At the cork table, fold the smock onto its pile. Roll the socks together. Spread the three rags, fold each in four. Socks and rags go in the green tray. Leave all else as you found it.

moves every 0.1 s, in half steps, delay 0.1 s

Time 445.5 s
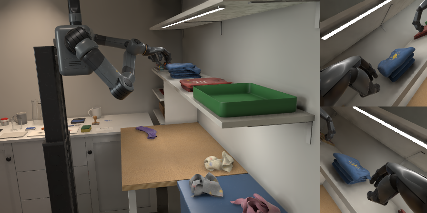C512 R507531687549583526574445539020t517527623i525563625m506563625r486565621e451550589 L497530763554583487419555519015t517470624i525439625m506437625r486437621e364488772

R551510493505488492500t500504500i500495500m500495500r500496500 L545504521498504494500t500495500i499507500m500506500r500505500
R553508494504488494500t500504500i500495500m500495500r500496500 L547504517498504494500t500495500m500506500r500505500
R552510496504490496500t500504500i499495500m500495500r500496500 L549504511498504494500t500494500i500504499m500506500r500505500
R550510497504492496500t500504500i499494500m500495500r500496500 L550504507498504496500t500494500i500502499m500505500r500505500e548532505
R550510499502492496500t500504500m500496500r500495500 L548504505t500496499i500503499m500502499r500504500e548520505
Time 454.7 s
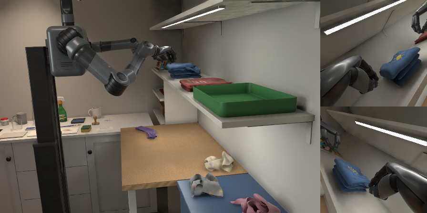C512 R511528686549576542558436550000t516541623i524552625m506551625r487551621e443543577 L501530767560577480427564524000t516459622i524448625m506449625r487449621e365505773

R510506501500500502500 B485500500
hold
hold
hold
hold
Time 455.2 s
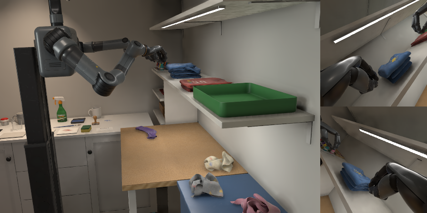C512 R502528685548577542558436550000t516541623i524552625m506551625r487551621e435543576 L492530765561577480427564524000t516459622i524448625m506449625r487449621e357505772

hold
hold
hold
hold
hold
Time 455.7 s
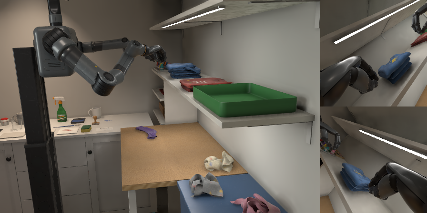C512 R500526685549576542557435550000t516541623i524552625m506551625r487551621e435543576 L490529765561577480427564524000t516459622i524448625m506449625r487449621e357505772

hold
Re517474481
Re537442462
Re541428459
Re539422463
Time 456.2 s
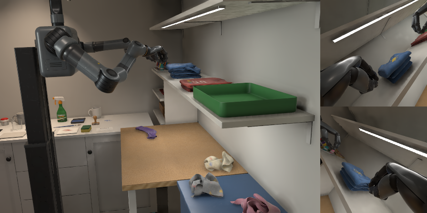C512 R501527685549576542557435550000t516541623i524552625m506551625r487551621e439537572 L491529765561577480427564524000t516459622i524448625m506449625r487449621e357505772

Re536418470
Re532418476 Lt501497499
Re527418482
R496498498e523418488 Lt501497500
Re519420493
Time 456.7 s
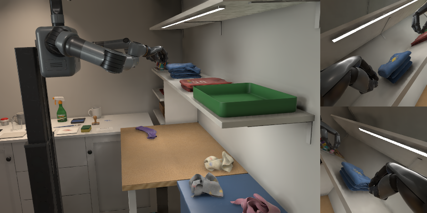C512 R502527685549576542557435550000t516541623i524552625m506551625r487551621e448515564 L492530765561577480427564524000t516459622i524448625m506449625r487449621e357506772

R500500498e516418499 Lm500501499
Re514420505
R496502496498500502500t500497501i500503501m500504501r500505501e506438500 L496500500500502502500t501502500i500498500m500497500r500496501
R483500489496498504500t500480502i502521503m500522503r498521503e501460492 L484500501502504504500t500515501i501485502m500486502r499485502
R465500482494496506500t499464502i504538502m500533502r497538501 L470500500504506506500t500526501i502475502m500475501r498475501
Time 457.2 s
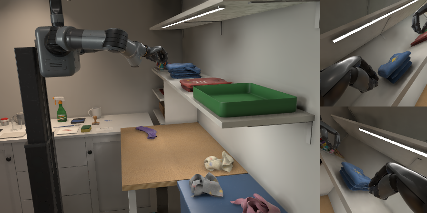C512 R501527685549576542558436550000t516541623i524552625m506552625r487552621e451495563 L491530765560577479427564525000t516459623i524447625m506448625r487448621e357505772

R452500473493496508500t501462500i504537499m500533499r497531500 L456502499503508508500t500528500i502475500m500473500r498473499
R440502462491494511500 L446504500503510512500t501519500m500482499r498483498
R433508451487494513500i501510497m500514497r499511498e475464454 L438512502505512516500i501491498m500491499r499491499e464496494
R432514445487492513500m500508499e467460450 L438518504507516517500e470494494
R436518440487490515500 L438526504509518519500
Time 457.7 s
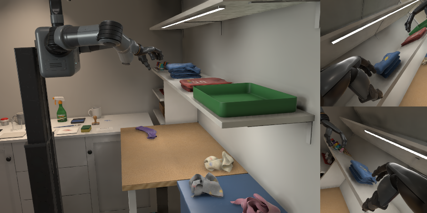C512 R487528676540583538560445558076t517500624i528593625m506590625r484590622e447488555 L478531766551583478423555533053t517488624i527420625m506418625r484418621e349505770

R442526436485488515500e454464445 L441534506509518519500
R448534434485488513500e452466447 L445542506509516517500
R454540435485490513500 L451550507507516517500
R456548437485490511500e455482459 L455556509507516515500
R462554439487488511500e458468471 L459562509509516515500
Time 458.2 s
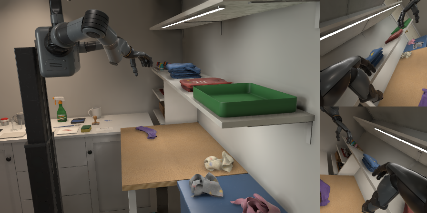C512 R471537659526592530560460569081t517498624i528595624m506595625r483595621e435480540 L462542767534592479423540549056t517490624i527417625m506417625r484417621e343506769

R466558440487488509500e463462479 L463568510509514513500
R472562440487488509500e465480478 L467572510507514513500
R476566442489488509500e469502478 L469574508507514513500
R480570443489488509500 L473576508509512511500
R484572443489488507500 L479578509509512509500
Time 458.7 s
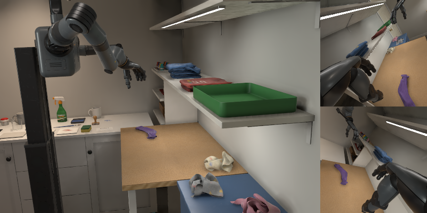C512 R461553642515596522554473579081t517498624i528595624m506595625r483595621e424475533 L452561770520596482427527562056t517490624i527417625m506417625r484417621e344509768

R490568447492490505500 L483574509508512507500
R495558456494492506500 L487562509506510506500e518514501
R498544468494494504500 L491548507504506504500
R497532478496494502500 L494536506504504502500
R497520486498496502500 L496524502
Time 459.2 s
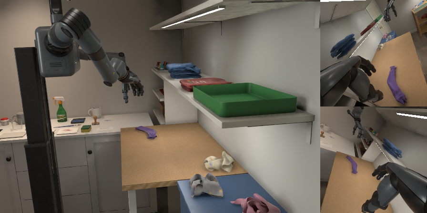C512 R459570629509598516548481586081t517498624i528595624m506595625r483595621e419480529 L448579773513598486432519570056t517490624i527417625m506417625r484417621e348514768

hold
L498500500500500502500
hold
hold
hold
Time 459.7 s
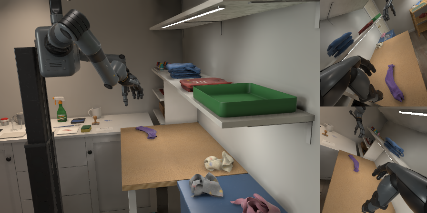C512 R458572627508598515547483587081t517498624i528595624m506595625r483595621e419481528 L447582773512598487432517571056t517490624i527417625m506417625r484417621e348515768

R500502500
R500508500e502504502 L500506500e500506500
R500518500e502516502 L500518498e500518500
R500528500e500528500 L500530498e500530500
R500538500e500538500 L502540500e500538500
R500550500e502548500 L502550502e502546500
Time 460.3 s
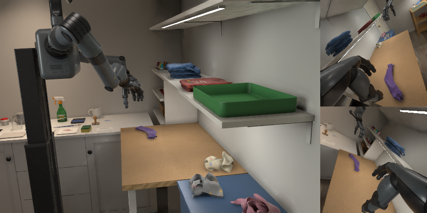C512 R458575627508598515547483587081t517498624i528595624m506595625r483595621e419485529 L447585773512599487432517571056t517490624i527417625m506417625r484417621e348518768

R500556500e502554500 L500552500e502550498
R500548500e500548500 L500546500e500546498
R500540498e498542500 L500540500e500542500
R500538498e498540500 L500540500e500540500
R500540500e500542500 L498540500e500540500
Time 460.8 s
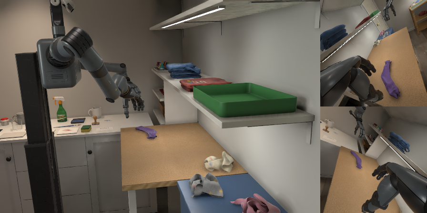C512 R458588627508599515547483587081t517498624i528595624m506595625r483595621e420498529 L447598773511598487432517571056t517490624i527417625m506417625r484417621e349531768

R500542500e502542500 L500540500e500540500
R500540500e500538500 L500538500e500538500
R500538500e500538500 L500538500e500538500
R500534500e498536500 L500536498e498538500
R500538500e500538500 L500538498e500540500
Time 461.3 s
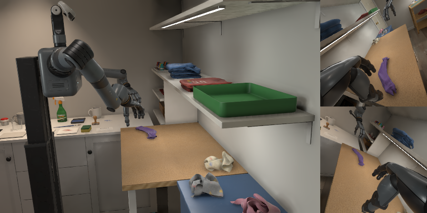C512 R458600627508599515547483587081t517498624i528595624m506595625r483595621e420509529 L447610773512598487432517571056t517490624i527417625m506417625r484417621e349542768

R500540500e500540500 L500540500e500540500
R500542500e500542500 L500542502e500540500
R500540500e500540500 L500540500e500540500
R500538500e500538500 L500536500e498538500
R500530500e496532500 L500530500e498534502
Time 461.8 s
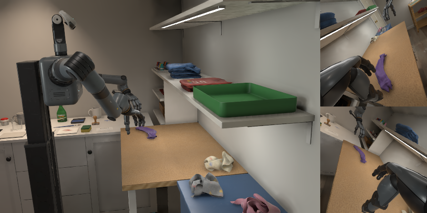C512 R458611627508599515547483587081t517498624i528595624m506595625r483595621e420520529 L447622773512598487432517571056t517490624i527417625m506417625r484417621e349553768

R500518498e496520500 L500520500e498524502
hold
hold
hold
hold
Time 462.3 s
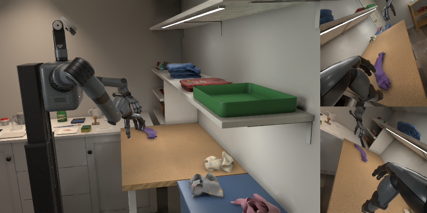C512 R458616627508598515547483587081t517498624i528595624m506595625r483595621e419524528 L447626773512599487432517571056t517490624i527417625m506417625r484417621e349558768

hold
L504506494t500504500i500496500m500496500r500496500
L509512491502498500500
L515518485
L519524481504496502500
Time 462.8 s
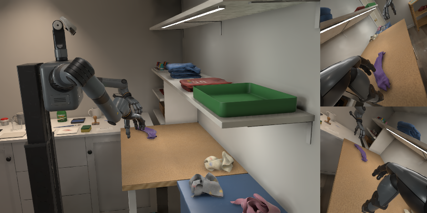C512 R458616627508598515547483587081t517498624i528595624m506595625r483595621e419525529 L449628772511599488431517571062t517493624i527414625m506414625r484413621e349559768

L521534479504494502500
L523542480504496502500
L521548479504496502500
L517550483504498502500
L509546489
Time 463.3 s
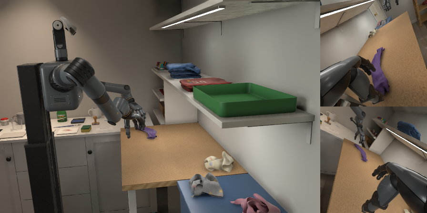C512 R458616627508598515547483587081t517498624i528595624m506595625r483595621e419525529 L454637767509599491428513569063t517493624i527413625m506413625r484413621e354564768

L507538492502500502500
L504528496
L502520498502500500500
L500510498
L498504500
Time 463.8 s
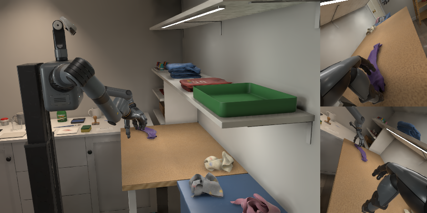C512 R458616627508598515547483587081t517498624i528595624m506595625r483595621e419525529 L456647765508599493428511569063t517493624i527413625m506413625r484413621e357569766

hold
hold
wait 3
L500504500
L500506500
L500506498
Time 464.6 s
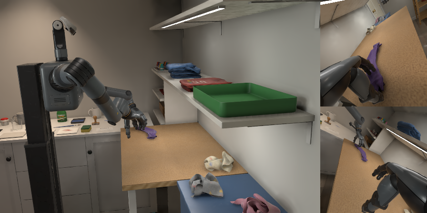C512 R458616627508598515547483587081t517498624i528595624m506595625r483595621e419525529 L456648765508599493428511569063t517493624i527413625m506413625r484413621e357570766

L500506498
L500506500
L502504500
hold
hold
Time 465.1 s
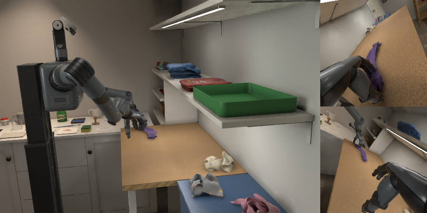C512 R458616627508598515547483587081t517498624i528595624m506595625r483595621e419525529 L456649765508599493428511569063t517493624i527413625m506413625r484413621e358571765

hold
L500500500
L500504500
L500506500
L500506498
L500506498
L500508500
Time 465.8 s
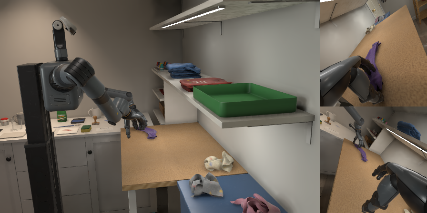C512 R458616627508598515547483587081t517498624i528595624m506595625r483595621e419525529 L456650765508599493428511569064t517494624i527413625m506413625r484413621e358571765

hold
R500502502 L498508500
Lt500499499
hold
hold
